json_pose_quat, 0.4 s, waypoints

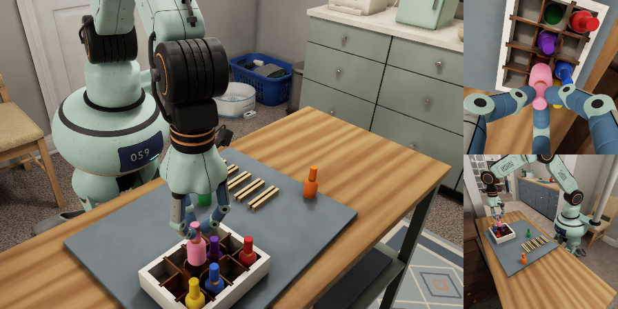R 533 -207 160, 0 -2 -100, 97 -24 1, 11, tips 0 -14 146, 11 6 146, -11 7 146. Base. Camera 880 -487 586, -58 60 -55, 71 70 1
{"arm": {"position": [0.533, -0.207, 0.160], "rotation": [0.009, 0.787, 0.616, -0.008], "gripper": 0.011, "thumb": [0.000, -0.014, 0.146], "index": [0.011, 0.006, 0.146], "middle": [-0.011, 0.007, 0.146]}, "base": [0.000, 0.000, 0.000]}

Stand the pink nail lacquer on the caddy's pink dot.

{"arm": {"position": [0.533, -0.207, 0.152], "rotation": [0.010, 0.787, 0.617, -0.008], "gripper": 0.000, "thumb": [0.001, -0.005, 0.142], "index": [0.001, 0.001, 0.141], "middle": [0.000, -0.001, 0.139]}}
